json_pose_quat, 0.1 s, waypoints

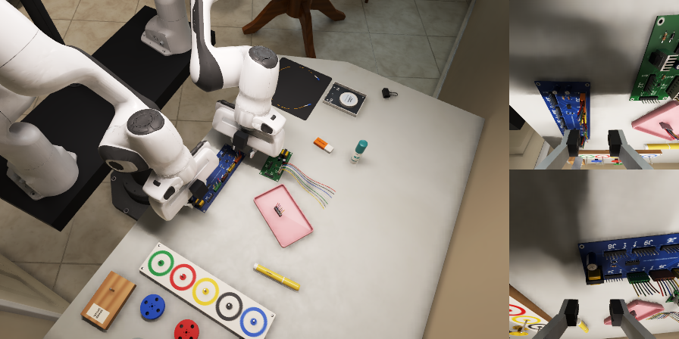R 557 -275 60, 28 1 -96, 16 99 6, 34. L 603 -96 68, 0 -31 -95, 100 -4 1, 31. Camera 827 -552 859, -19 45 -87, 90 44 4
{"right": {"position": [0.557, -0.275, 0.060], "rotation": [0.142, 0.084, 0.986, 0.017], "gripper": 0.034}, "left": {"position": [0.603, -0.096, 0.068], "rotation": [0.112, 0.713, 0.683, -0.110], "gripper": 0.031}}

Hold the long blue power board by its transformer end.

{"right": {"position": [0.557, -0.273, 0.059], "rotation": [0.183, 0.034, 0.982, -0.016]}, "left": {"position": [0.591, -0.097, 0.064], "rotation": [0.108, 0.714, 0.683, -0.112]}}
